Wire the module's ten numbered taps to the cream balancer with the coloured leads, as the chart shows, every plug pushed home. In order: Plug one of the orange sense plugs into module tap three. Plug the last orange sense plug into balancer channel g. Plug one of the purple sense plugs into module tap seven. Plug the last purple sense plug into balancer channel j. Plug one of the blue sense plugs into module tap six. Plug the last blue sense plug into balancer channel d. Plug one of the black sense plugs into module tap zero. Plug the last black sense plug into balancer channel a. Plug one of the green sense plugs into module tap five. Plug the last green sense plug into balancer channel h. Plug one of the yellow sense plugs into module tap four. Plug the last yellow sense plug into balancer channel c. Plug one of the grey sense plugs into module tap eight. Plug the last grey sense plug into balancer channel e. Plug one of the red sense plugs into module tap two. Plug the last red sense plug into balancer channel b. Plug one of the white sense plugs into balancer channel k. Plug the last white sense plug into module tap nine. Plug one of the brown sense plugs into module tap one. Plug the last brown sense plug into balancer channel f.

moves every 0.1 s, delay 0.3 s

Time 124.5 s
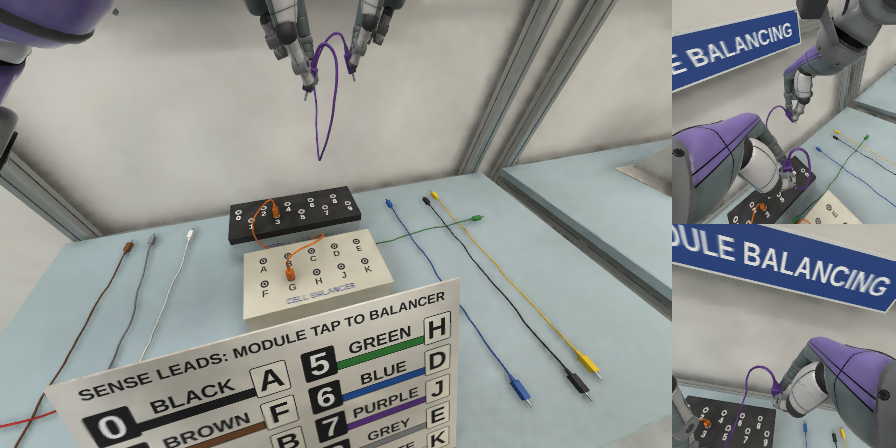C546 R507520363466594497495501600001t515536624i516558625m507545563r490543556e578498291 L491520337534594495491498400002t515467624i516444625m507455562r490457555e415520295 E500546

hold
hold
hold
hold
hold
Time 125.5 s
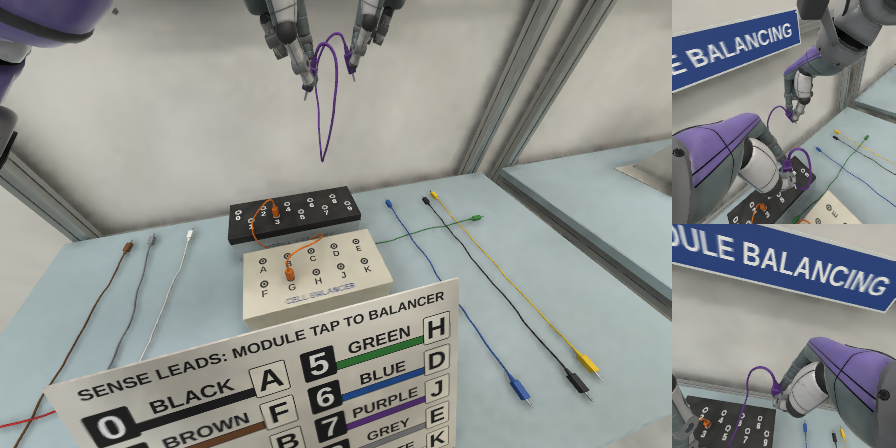C546 R507520363465594497495501600001t515536624i516558625m507545563r490543556e578498291 L491520337534594495491498400002t515467624i516444625m507455562r490457555e415520294 E500546

R492535503499496506500 L506534488499503493500
R489545504499494509500 L509544485499504491500
R489552505498493510500 L509550483499504490500
R488552505499493511500 L509550482498505490500
R488552505499494511500 L509550481498505489500
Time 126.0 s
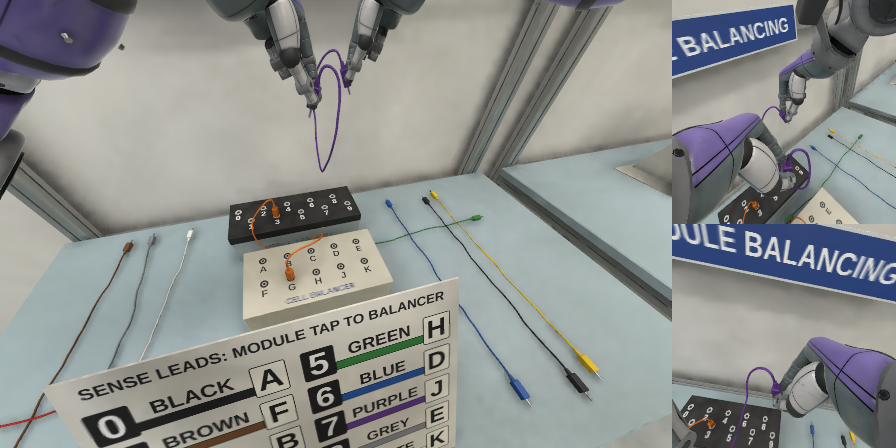C546 R504530364460591495491501600001t515536624i516558625m507545563r490543556e581507293 L493529333540591493487498401002t515467624i516444625m507455562r490457555e410531292 E500546

R488553505499494510500e502535505 L510551481498505489500e482539478
R488553505499494510500 L510552482499505489500e484537475
R488550505499494510500 L509549484499504490500
R491550503499496508500 L506548487499503493500
R495546502499498505500t501513496 L504545492499502496500
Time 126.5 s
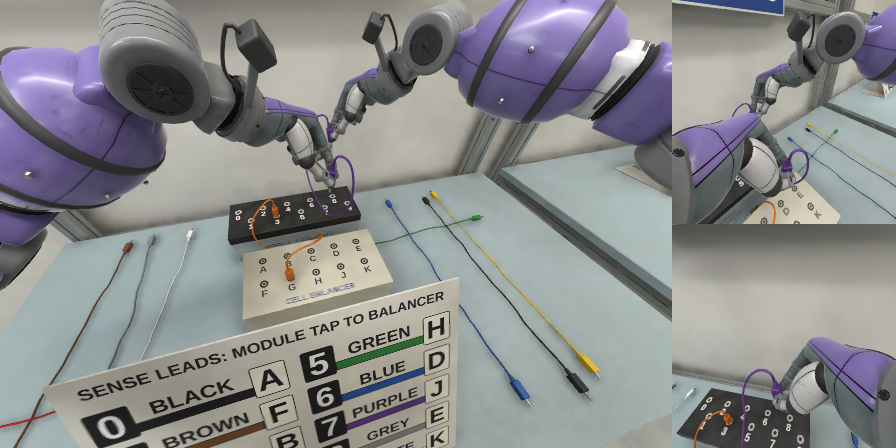C546 R497557366445582487479501598001t515536624i516558625m507545563r490543556e583525296 L498555323555582487479499402002t515467624i516444625m507455562r490457555e401551282 E500546

R498544501500499502500 L502544496
R500541501 L501541499
R500531500 L500531500
R500522500 L500521500
R500511500 L500511500
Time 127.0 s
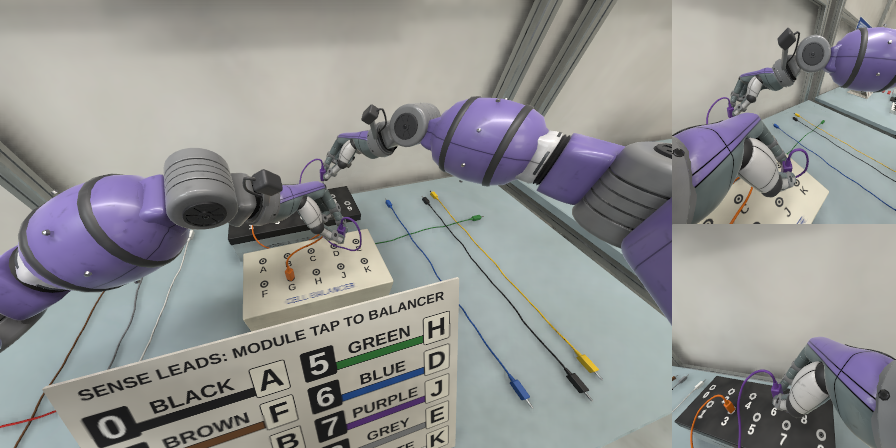C546 R493579367438576483473500596001t515536624i516558625m507545563r490543556e581539297 L501577319562577484475500403002t515467624i516444625m507455562r490457555e398563274 E500546

R500504500
hold
hold
R501507500 L500507500
R501514500 L500513500
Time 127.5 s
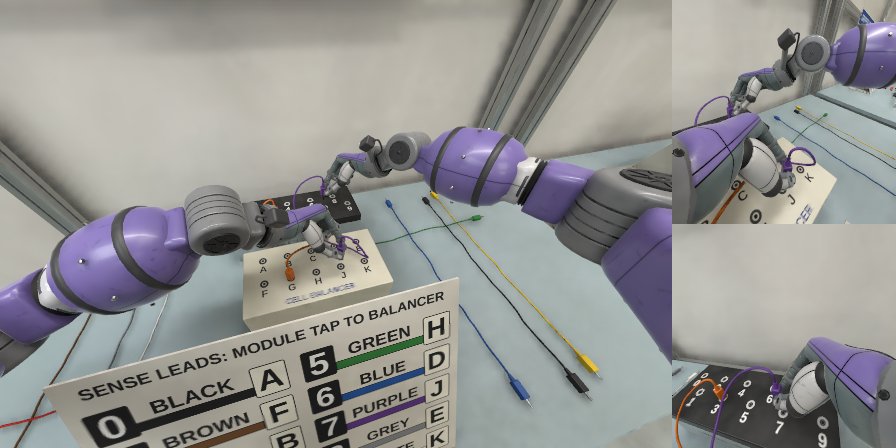C546 R493589367438576483473499596001t515536624i516558625m507545563r490543556e580545296 L501587319562577484475500403002t515467624i516444625m507455562r490457555e398567270 E500546

R501516500 L500515500
R500511500 L500511500
R500508500 L500508500
R500506500 L500506500
R500505500 L500505500
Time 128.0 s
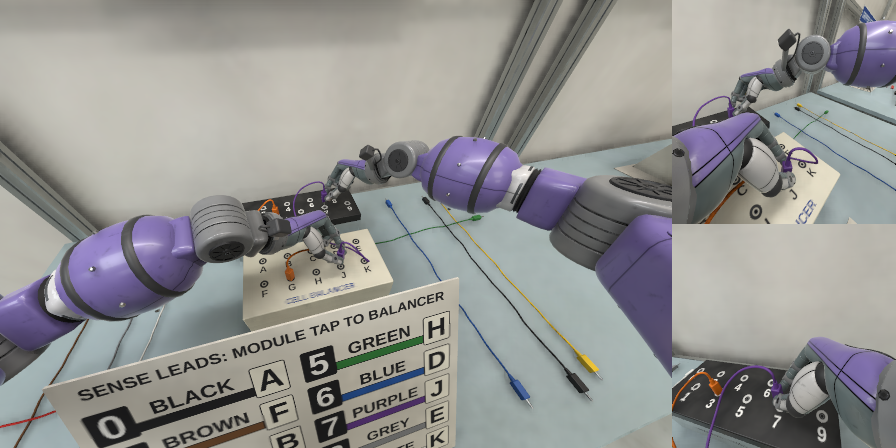C546 R494593367438577483473500596001t515536624i516558625m507545563r490543556e579547296 L501592319562577484475500403002t515467624i516444625m507455562r490457555e399569269 E500546

R500505500 L500504500
L500503500
hold
hold
hold
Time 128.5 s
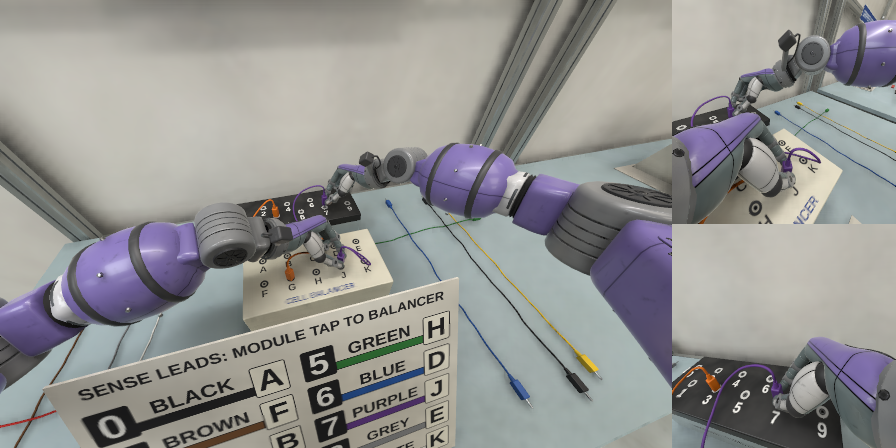C546 R494596367438576483473499596001t515536624i516558625m507545563r490543556e579549296 L501594319562577484475500403002t515467624i516444625m507455562r490457555e399571268 E500546

Rt502521492i504479491
R499502500t502526488i505473487
R499504499
R499506499t502526488i504472486
R500507499t503526489
R500507499
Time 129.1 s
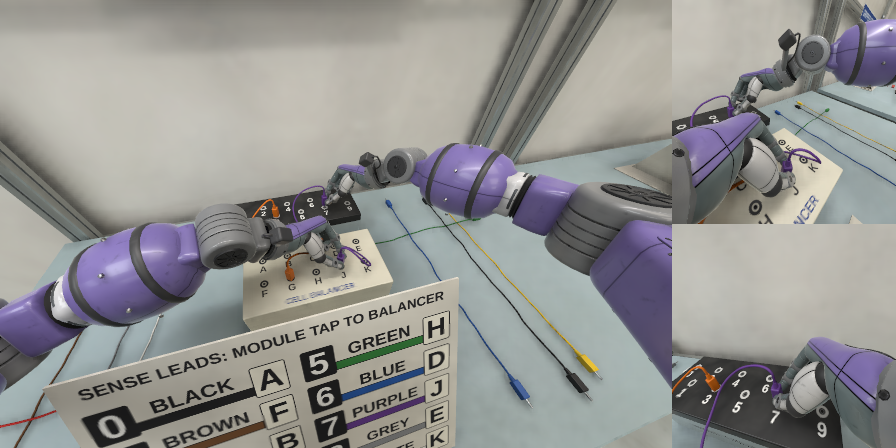C546 R494596367438576483473499596000t515536624i517558625m507545563r490543556e579549296 L501594319562577484475500403002t515467624i516444625m507455562r490457555e399571268 E500546

hold
hold
R499503499 L500503500t501484495i503517493
R499502500 L500505500t503475491i505525488m500500501r500500501e498499499
R499503499 L499507499t503474490i505527487
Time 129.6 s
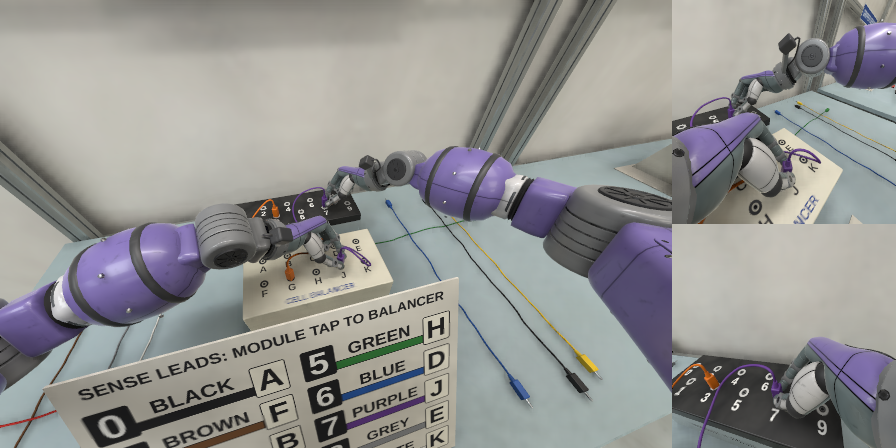C546 R494598367438576484474499596000t515537624i517558625m507545563r490543556e579550296 L501594319562577484475500403002t515467624i516444625m507455562r490457555e399571268 E500546

R499505498 L499507498t503474489
R499506498 L501505499t503473489
R498506499 L502505500
R498506501 L501505502i505528486m500500499r500500499
R499506501 L499505502
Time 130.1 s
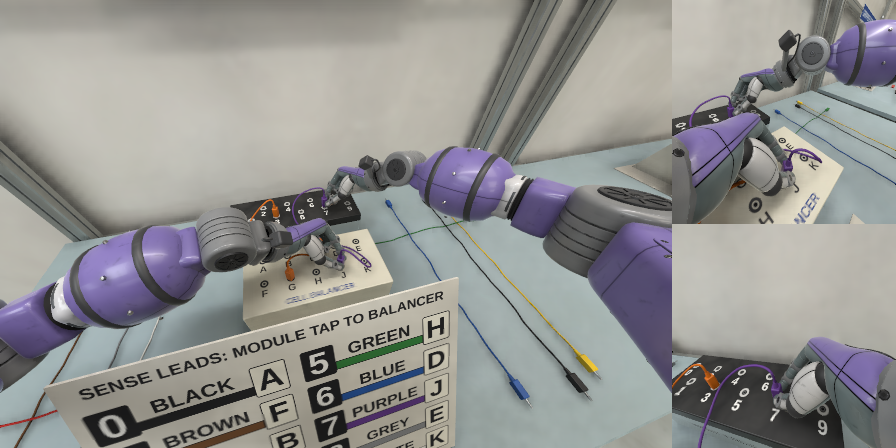C546 R494598367438576484474499596000t515537624i517558625m507545563r490543556e579550296 L501596319562577484475500403001t516466624i517444625m507455563r490457556e398571268 E500546

R501506500 L498505501
R501507499 L498505500
R500509499 L498507499
R499512498 L499509498
R499515498 L500512499
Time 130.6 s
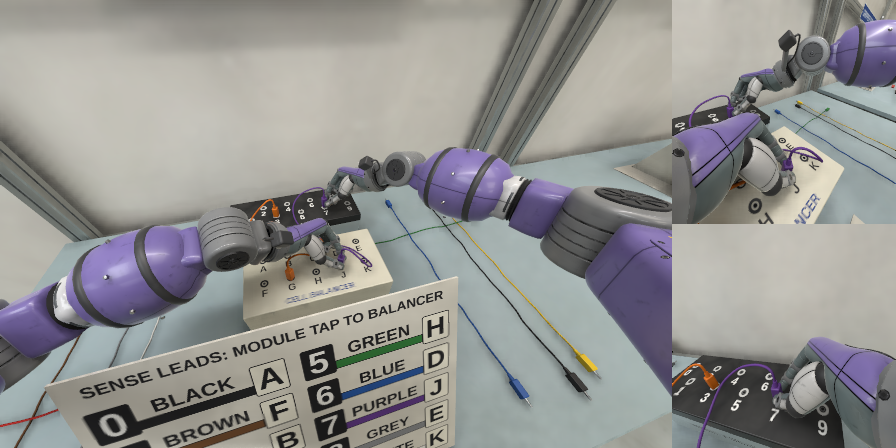C546 R494598368437576484474499596000t516537624i517558625m507545563r490543556e578551296 L501596319562577484475500403001t516466624i516444625m507455563r490457555e398571268 E500546

R499517498 L500513500
R499516499 L499513499
L499509499
hold
hold
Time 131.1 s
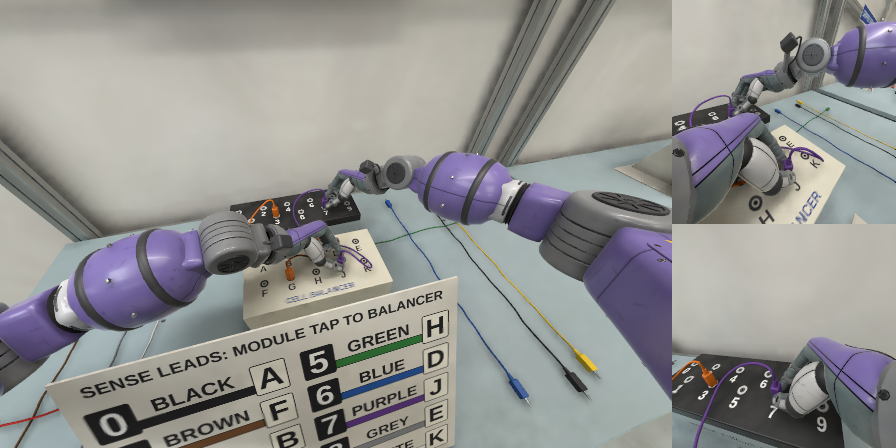C546 R494600368437576484474498596000t517536624i517558625m507545563r490543556e578552296 L501598319563576485475501403001t517465624i516444625m507455562r490457555e398571268 E500546

R499506498 L500504501
R500500499t500521492i502479491 L500500502
R500500499t500507498i500492498 L500499502t501481493i504520491m500500502r500501503
Rt500499500i497500500 L500500501500500500500t499494498i501504497m500502506r500501505
Rt500498500i493501499 Lt499504500i499492500m500501508r500504507
Rt501497500i499500499 Lt499505500i499491500r500502507
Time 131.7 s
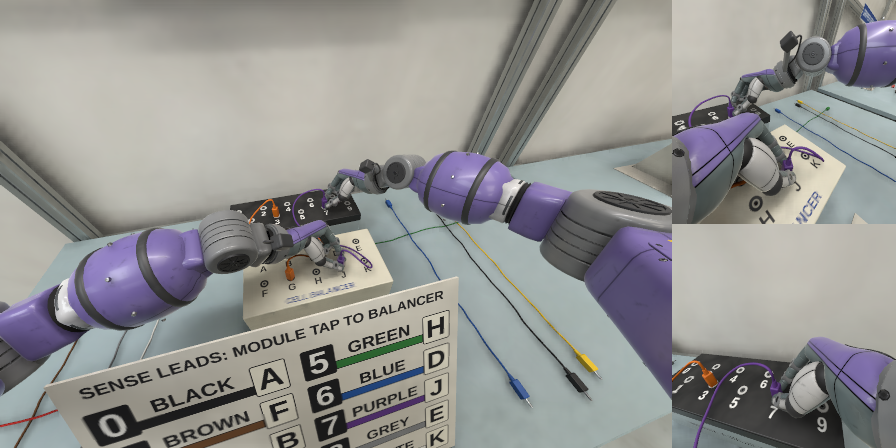C546 R495599367438576483474500597000t518537624i525557626m507545563r490543556e579551295 L501597319562577484475500403002t517466624i516444625m507455563r490457555e399571268 E500546

Rt501497500i499501499 Lt499505501i499491501r500501506
Rt500495500i499503499m500499502r500499502 Li500496500m500500502
Rt499496501i498504500m500499506r500499505 Li500499500m500500502
Rt498497500i498504500m500498507r500499505 Lt500499500i500501500m499500502
Ri498501500m500499507r500499506 L500500500m499500502
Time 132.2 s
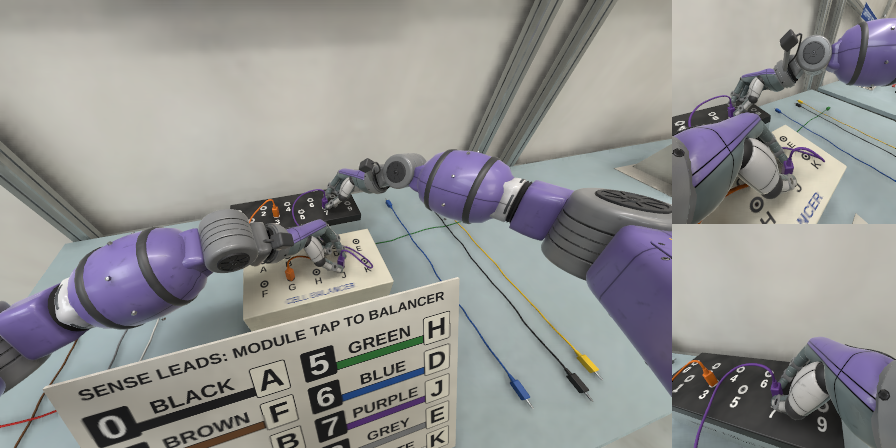C546 R494599367438577483473500596005t517533624i517561625m507545563r490543556e579551295 L501597319562577484475500403011t515471624i515435625m507456571r490460565e399571267 E500546

R500499500t499498500i499501500m499500505r500499505 L500499500t500501499i500499500
R502495501r500499504 L498495501m500500501
R505488501i500501500m500500502e504491501 L495489501
R508479502m500500502e508486501 L492479502t500501500
R511471503r500500501 L489471503
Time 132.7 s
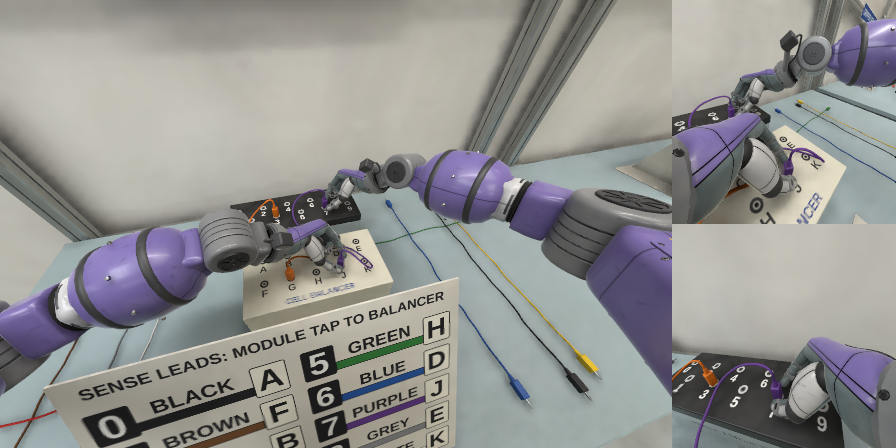C546 R494599367438577483473500596011t516528624i515565625m506543572r490541564e579551295 L501597319562577484475500403012t515472624i516434625m506456574r490460566e398571268 E500546

R512463503m500501501 L489462503
R511454503t500498500i500502500 L490455503e492474508
R511454500500501500500 L490455501498498501500
R511458498499502500500 L490459500496496503500
R513468494499503500500 L489467497493493506500
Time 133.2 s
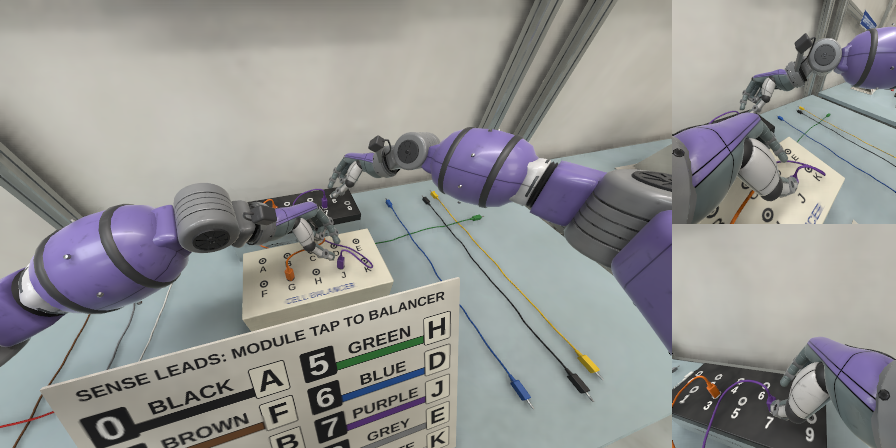C546 R498587368438577483474499596012t515528624i515566625m506543574r490540566e583544295 L497584320562577484475500403014t515473624i516434625m506456574r490460566e395564269 E500546

R515476491500505500500t500499500 L489475496491490509500
R516481489500506500500 L489481495490488510500
R516481489500506500500 L489481495490487511500
R516481488500506500500 L489482495489487511500
R516482489500506500500 L489483495489488510500
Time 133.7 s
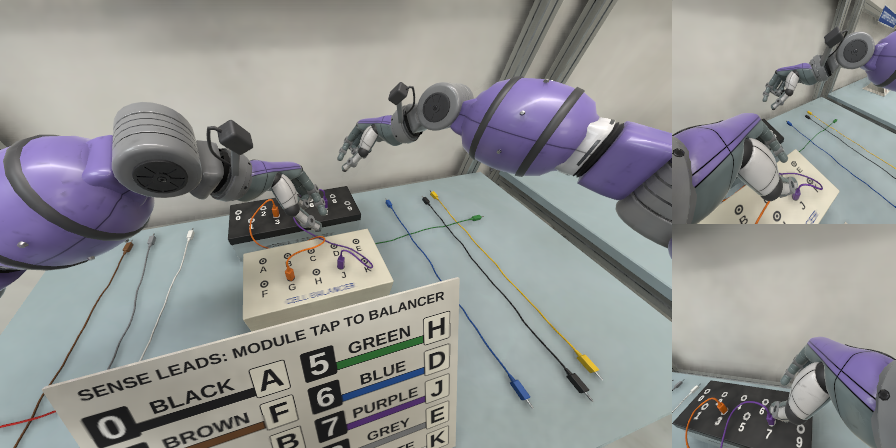C546 R505568366437577486478500598015t515526624i515568625m506544574r490540566e590534292 L491566320558580483485490402014t515473624i516434625m506456574r490460566e394553275 E500546

R516481489499506500500 L489482495489488510500
R515482489499506500500e514486487 L489482496490488511500
R516481488500506500500 L488481496489487511500e511469513
R516481489500506500500 L489483495489488511500e508465509
R516480489500506500500 L488482495489488511500e507463506
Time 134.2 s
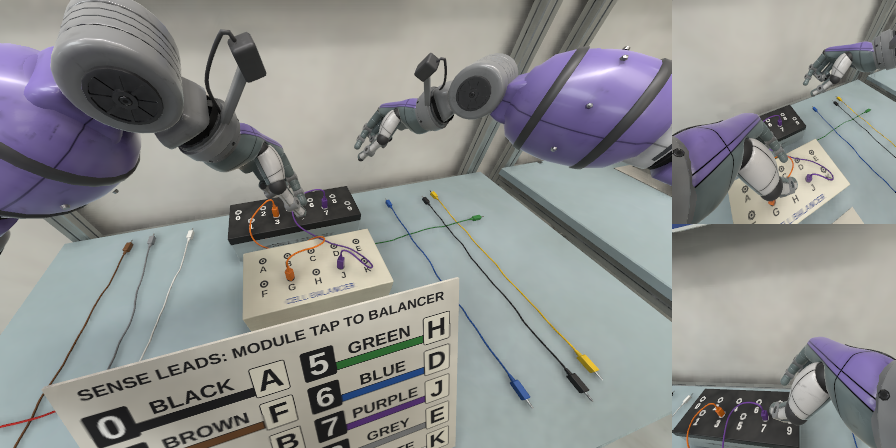C546 R513558361436576494490500599016t515525624i515568625m506544574r490540566e599528285 L485556317547586479511471405014t515473624i516434625m506456574r490460566e399542283 E500546

R516482489499506500500 L488483495489488511500e508466505
R516481488500506500500 L488481496490487510500e509465503
R516482488500506500500 L489482495490487510500e510467502
R515481489500506500500 L489482495490488511500e508469500
R515481490500506500500 L488482496490488510500e509468498
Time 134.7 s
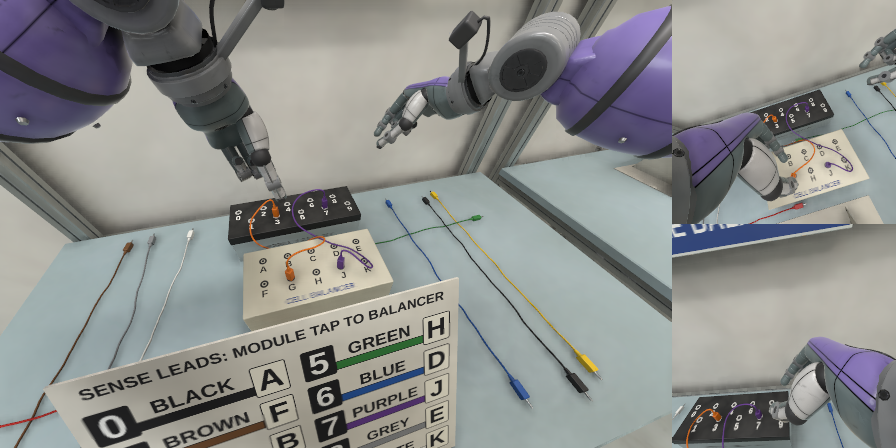C546 R521548355435576501501500600016t515525624i515568625m506544574r490540566e606522278 L478547314536589472538458417014t515473624i516434625m506456574r490460566e404525288 E500546

R512485492500505500500 L491486497492490508500e506471496
R508491494e503499495 L494491498494494506500e504478495
R503496497499501499500e502499497 L497496499497497503500e503488497
R501499499 Le500495498
R500500500500500500500
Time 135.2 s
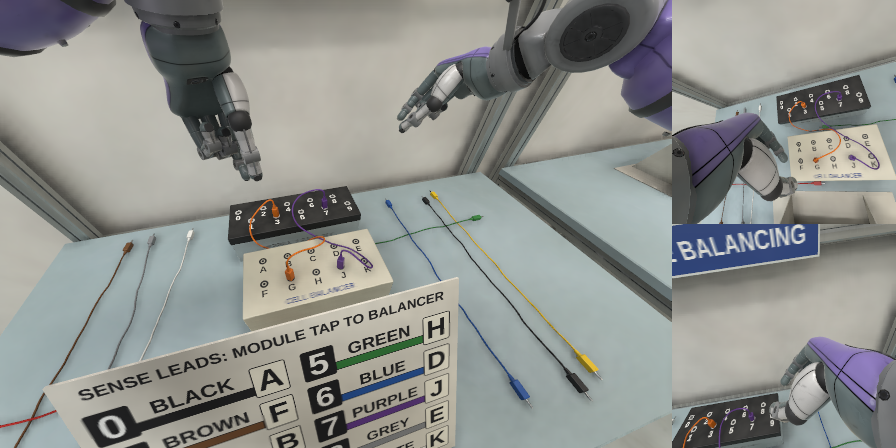C546 R529538350436576508512499599016t515525624i515568625m506544574r490540566e611519271 L472538311528589464561454435014t515473624i516434625m506456574r490460566e408509287 E500546

hold
L500500500
hold
B500499500
B499496500
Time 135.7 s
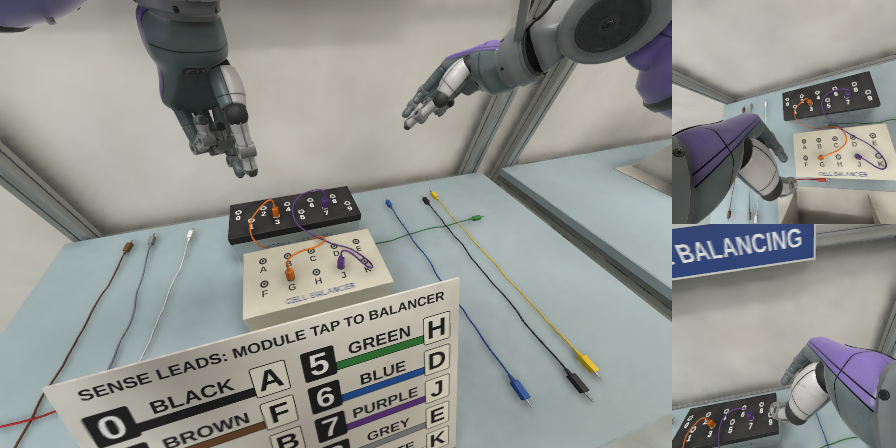C546 R530537349436576508513500599016t515525624i515568625m506544574r490540566e612518270 L471537311527589462564454438014t515473624i516434625m506456574r490460566e408505286 E500546

B498493500
B497490500
B497488501
R500500500 B497485501
L500500500 B496482501
B495480500
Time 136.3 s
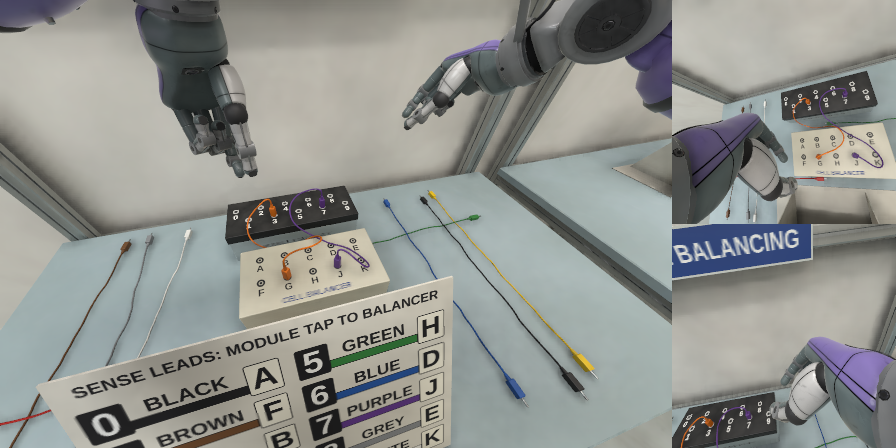C546 R530537349436576508513500599016t515525624i515568625m506544574r490540566e612518270 L471537311527589462564454438014t515473624i516434625m506456574r490460566e408505286 E500546

B495478500
B494476501
B494473501
B493471501
B493469501
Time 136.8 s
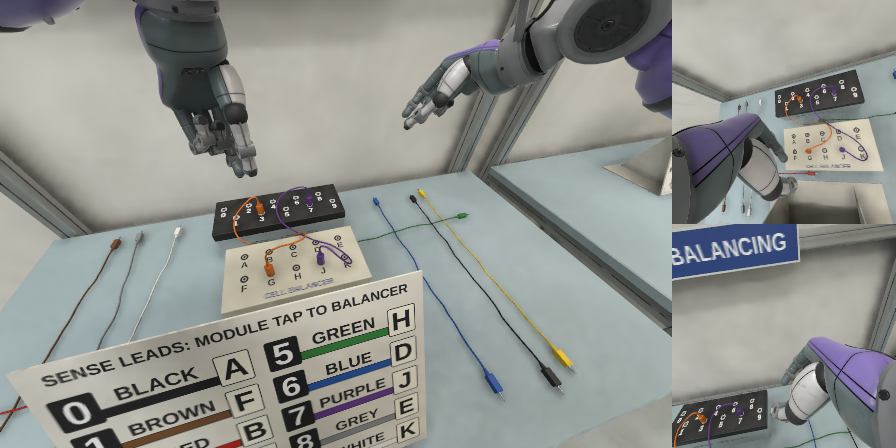C546 R530537349436576508513500599016t515525624i515568625m506544574r490540566e611518270 L471537311527589462564454438014t515473624i516434625m506456574r490460566e408505286 E500546

B492466501
B492465501
B491464501
B491462501
B491462501
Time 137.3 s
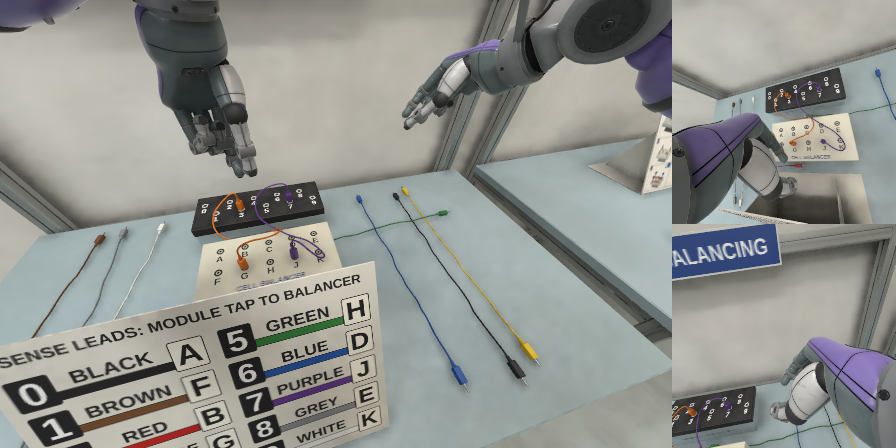C546 R530537349436576508513500599016t515525624i515568625m506544574r490540566e613518270 L471537311527589462564454438014t515473624i516434625m506456574r490460566e410505286 E500546

B490460501
B490459502
B490459502
B490458501
B490458501
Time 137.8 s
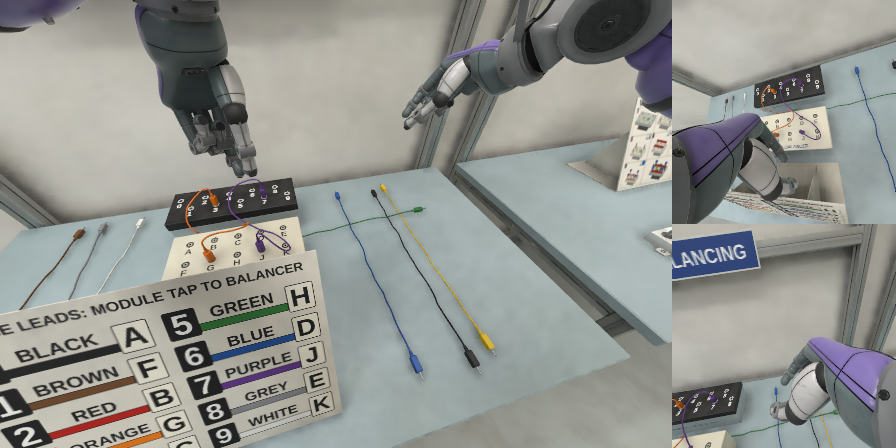C546 R530537349436576508513500599016t515525624i515568625m506544574r490540566e614518269 L471537311527589462564454438014t515473624i516434625m506456574r490460566e410505286 E500546

B491458501
B491459502
B490458501
B490459501
B490459501
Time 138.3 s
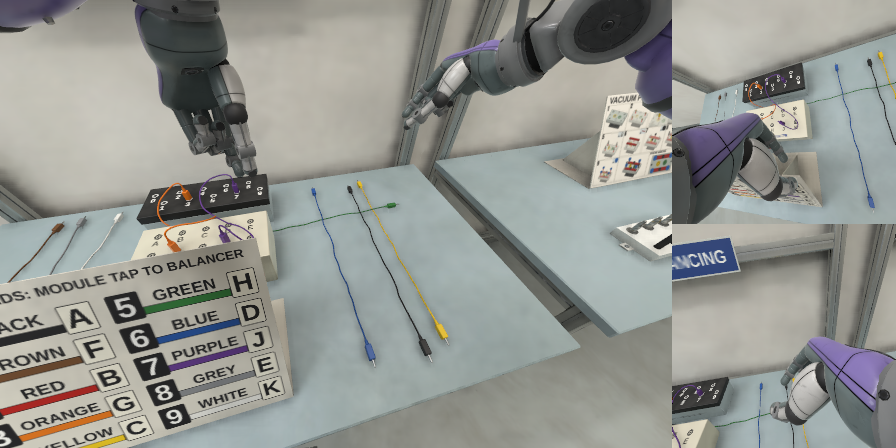C546 R530537349436576508513500599016t515525624i515568625m506544574r490540566e611518270 L471537311527589462564454438014t515473624i516434625m506456574r490460566e408505286 E500546

B490460502
B491461502
B491463501
B492464501
B492466501
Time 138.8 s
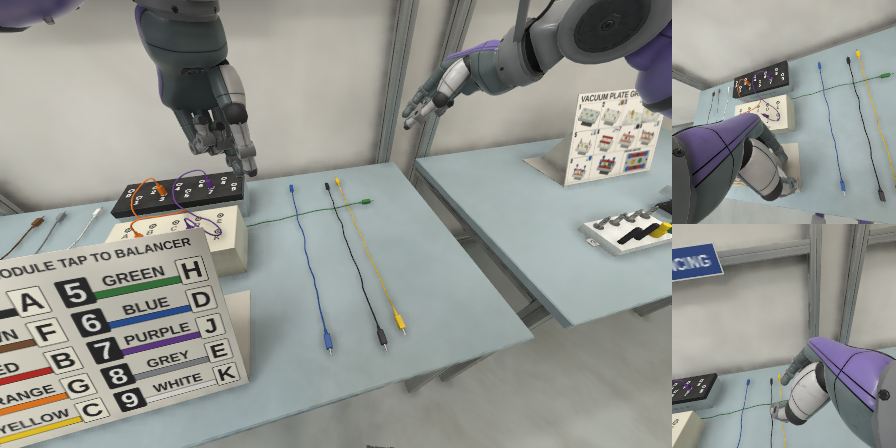C546 R530537349436576508513500599016t515525624i515568625m506544574r490540566e613518270 L471537311527589462564454438014t515473624i516434625m506456574r490460566e410505286 E500546

B492468501
B492469501
B493471501
B494473501
B494475500
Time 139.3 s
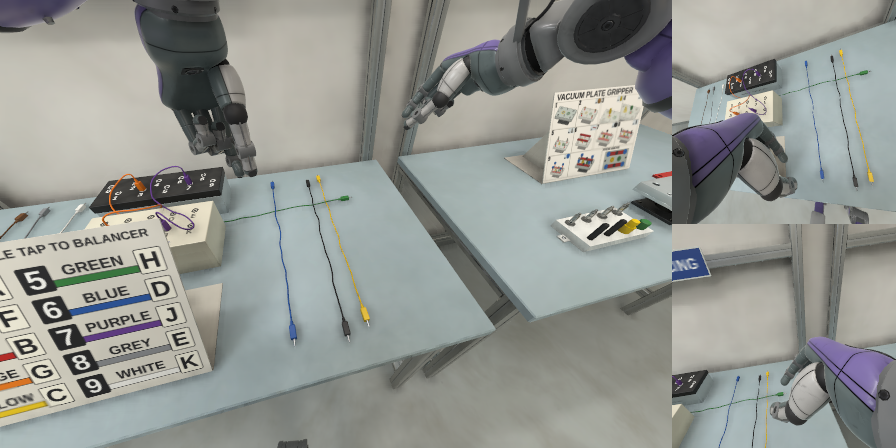C546 R530537349436576508513500599016t515525624i515568625m506544574r490540566e613518269 L471537311527589462564454438014t515473624i516434625m506456574r490460566e410505286 E500546

B495478500
B496481501
B496483501
B496486501
B497489500
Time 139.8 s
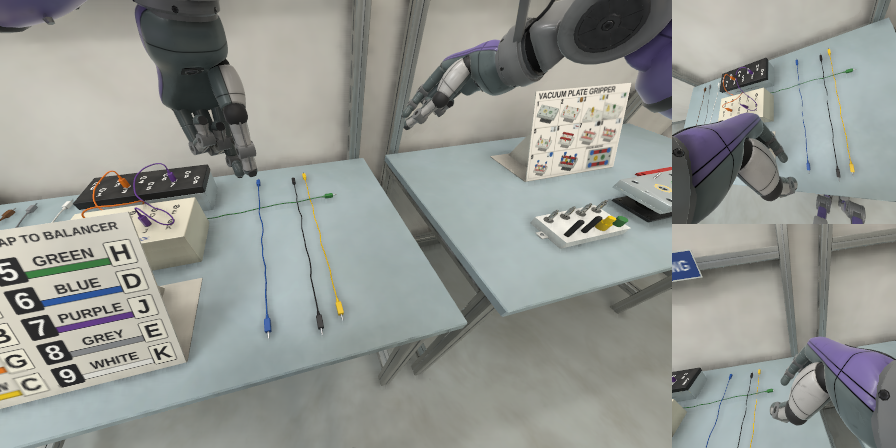C546 R530537349436576508513500599016t515525624i515568625m506544574r490540566e612518270 L471537311527589462564454438014t515473624i516434625m506456574r490460566e409505286 E500546

B498491500
B499494500
hold
hold
hold
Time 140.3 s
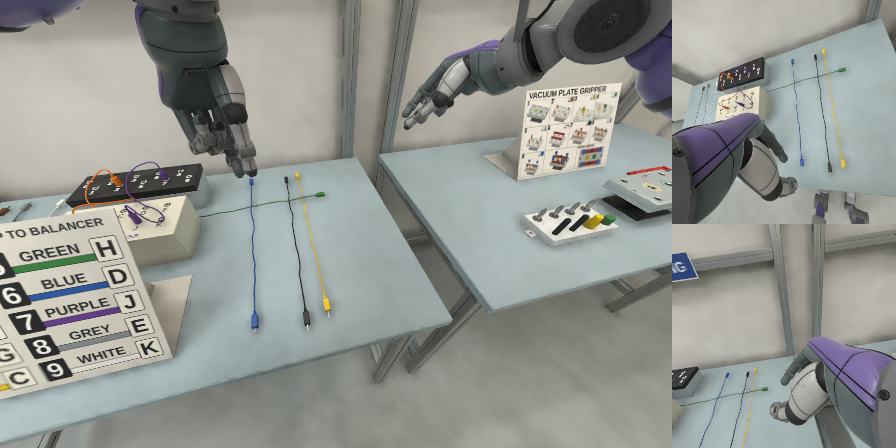C546 R530537349436576508513500599016t515525624i515568625m506544574r490540566e611518270 L471537311527589462564454438014t515473624i516434625m506456574r490460566e408505287 E500546

hold
hold
R501500500 L500501500
R502500499500501500500 L498506499498498502500
R505499497500502500500 L496512498496495504500e503498501
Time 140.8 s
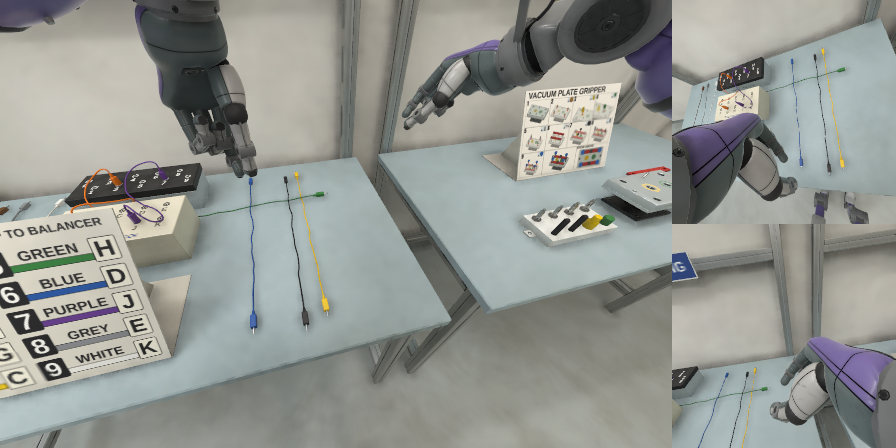C546 R530537349436576508513500599016t515525624i515568625m506544574r490540566e612518270 L471537311527589462564454438014t515473624i516434625m506456574r490460566e408505286 E500546

R509499494500504500500 L495521497493492507500e504494500
R513499492500505500500 L494528495491490509500e504492499
R514500490500505500500 L492533495490488510500e507492501
R515499490500505500500 L491533495490488511500e509492502
R514495491500505500500 L490531495490488511500e511489502
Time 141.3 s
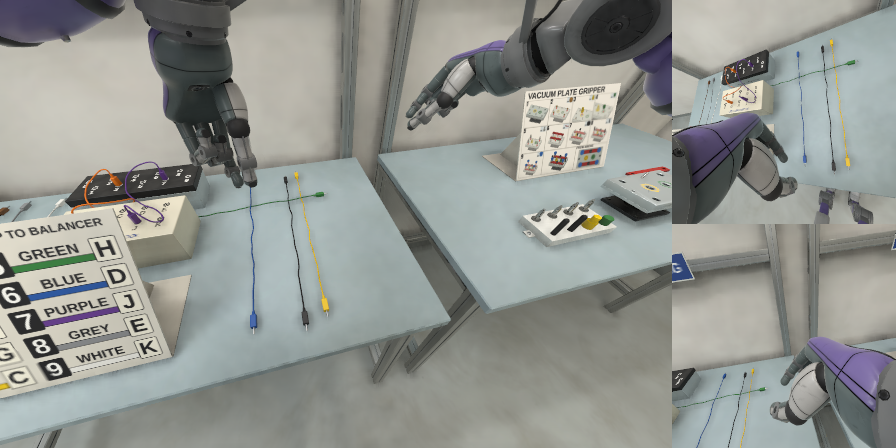C546 R533537348436576511517500599016t515525624i515568625m506544574r490540566e614519267 L470544310524587458572455447014t515473624i516434625m506456574r490460566e409504287 E500546

R514501491499505500500 L491535494489488511500e513493505
R514497491500506500500 L491532495490487511500e515493506
R514499491500506500500 L491534495490487511500e517496508
R514500491500505500500 L490534495490488511500e515507511
R515499491500505500500 L490534495490488511500e512516513
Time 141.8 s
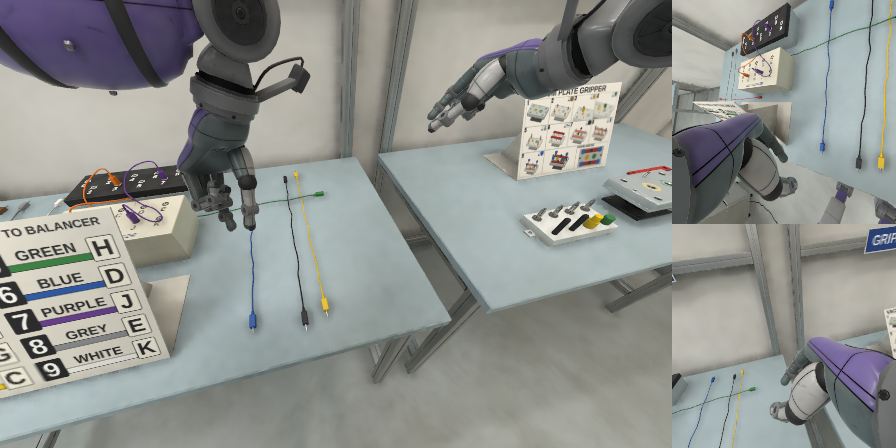C546 R539536343437576516525500597016t515525624i515568625m506544574r490540566e617519261 L465558307519583447587461470014t515473624i516434625m506456574r490460566e414500287 E500546

R514499490499505500500 L491534495489488510500e511520514
R513497491500506500500 L491532496490488510500
R514500491500506500500 L490535495490488511500
R514498491500505500500 L490534495490488511500
R515499491499505499500 L491535494490488510500
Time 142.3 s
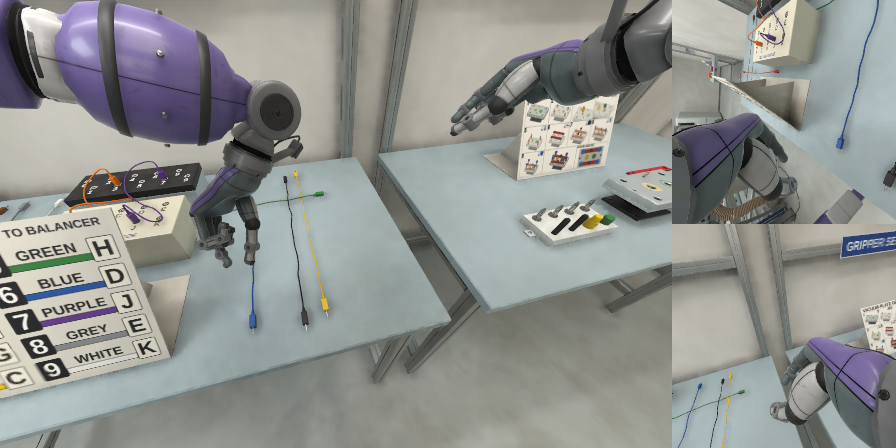C546 R547535339439576522534500594016t515525624i515568625m506544574r490540566e620521254 L460576304517575436597476497014t515473624i516434625m506456574r490460566e421504293 E500546

R514499491499506500500 L492537495491489509500
R514499491500506500500 L494542497494493507500
R513498491500505500500 L496545498497496504500
R511499493500504500500 L499539499499498502500
R507499495 L500527500
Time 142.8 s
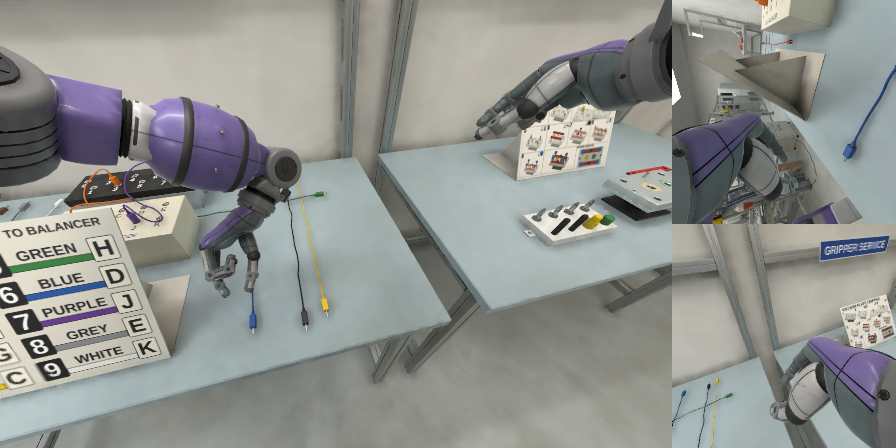C546 R554535334442576528544500590016t515525624i515568625m506544574r490540566e623522247 L456594301518566427598496521014t515473624i516434625m506456574r490460566e426519299 E500546

R504500497500501500500 L500515500
hold
L500501500
hold
L500501500
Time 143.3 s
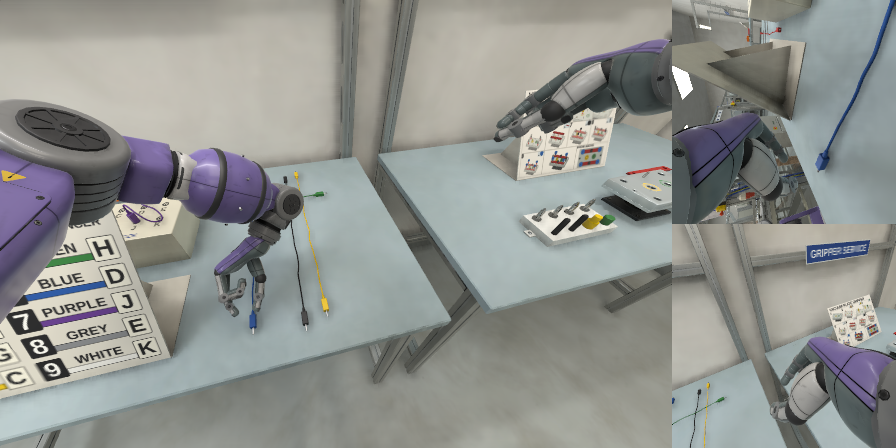C546 R559534331444576532549500587016t515525624i515568625m506544574r490540566e624524243 L455610300519564426597500525014t515473624i516434625m506456574r490460566e430532301 E500546

L500506500
L500514500
L500523501
L500527501
L500524501
L500516500
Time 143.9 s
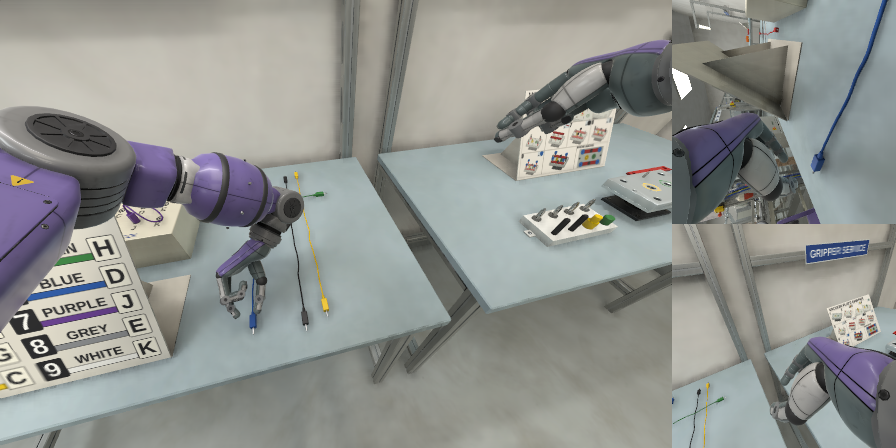C546 R559534331444576532549500587016t515525624i515568625m506544574r490540566e624524243 L455614300519564426597500525014t515473624i516434625m506456574r490460566e431536302 E500546

L500510500
L500506500
hold
L500501500
Lt500498500i500502500
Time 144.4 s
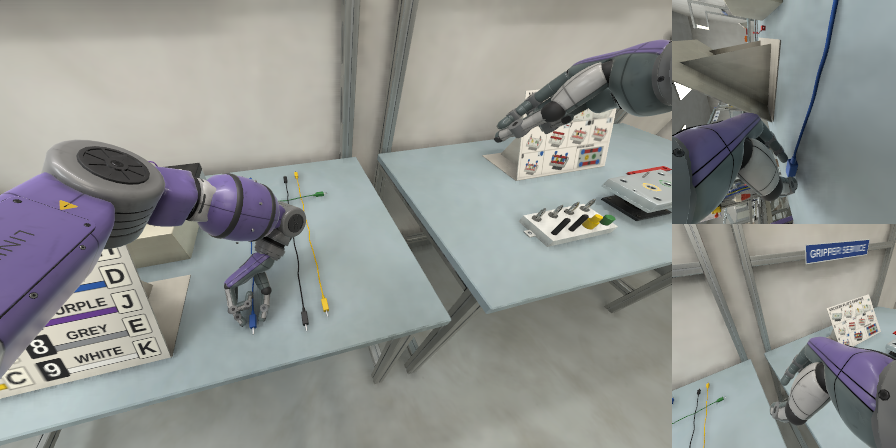C546 R559534331444576532549500587016t515525624i515568625m506544574r490540566e624524243 L455624300519564426597500525014t515473624i516434625m506456574r490460566e434542301 E500546

Lt500496500i500504500
Li500504500
Lt500496500i500505500
Lt500497500i500505500
Lt500497500i500505500
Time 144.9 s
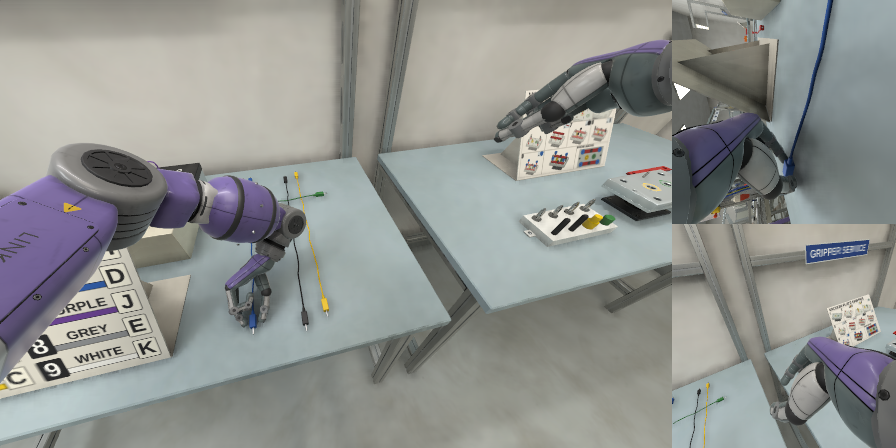C546 R559534331444576532549500587016t515525624i515568625m506544574r490540566e624524243 L455624300519564426597500525010t515471624i516436625m506456574r490460566e434542301 E500546

Lt500497500i501505500
Lt500499500i500501500
Lt500496499i501505498r500500499
Lt501491497i502510496m500500497r500500497
Lt501486496i502514495
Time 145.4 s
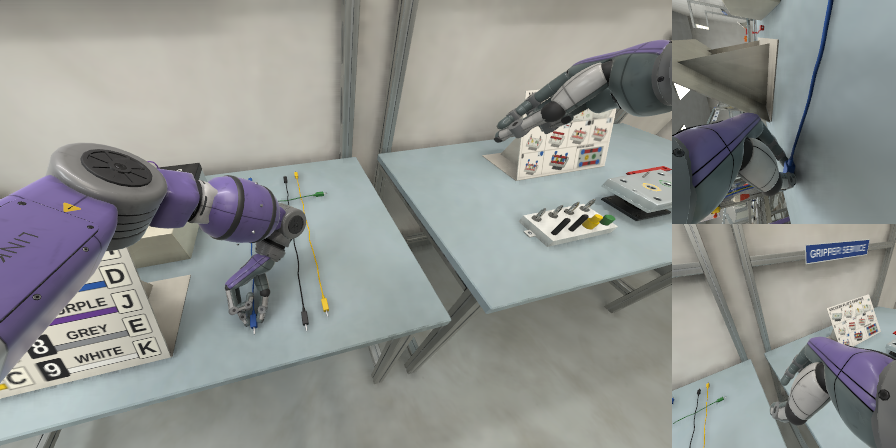C546 R559534331444576532549500587016t515525624i515568625m506544574r490540566e624524243 L455624300519564426597500525004t515467624i516442626m506456574r490460566e434542301 E500546

Lm500500497r500500497
Lm500500497r500500497
Lm500500497r500500497
Lm500500497r500500497
L500499500
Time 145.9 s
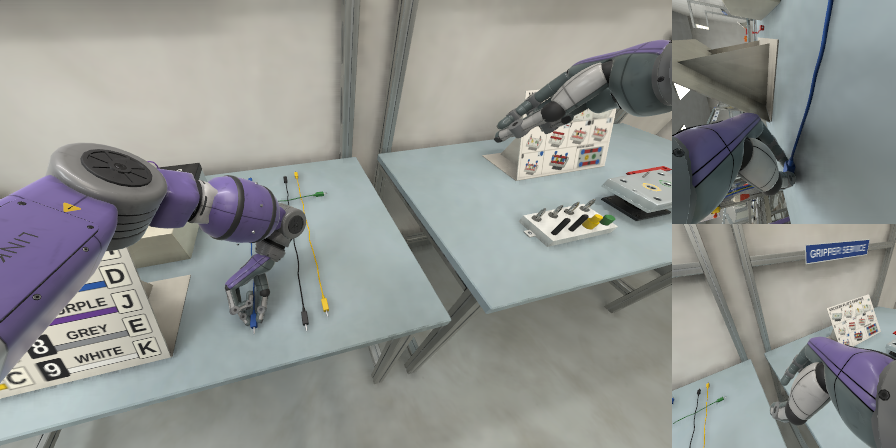C546 R559534331444576532549500587016t515525624i515568625m506544574r490540566e624524243 L455624300519564426597500525002t515466624i516443625m506456571r490460563e434542301 E500546

R498502502 L500494500m500500497r500499497
R496504504500499500500 L500487500
R492507506500498500500 L500476501500500499500
R490509508500497500500 L501469503501502499500m500500497r500499499
R488510509500497500500 L502467509505505497500
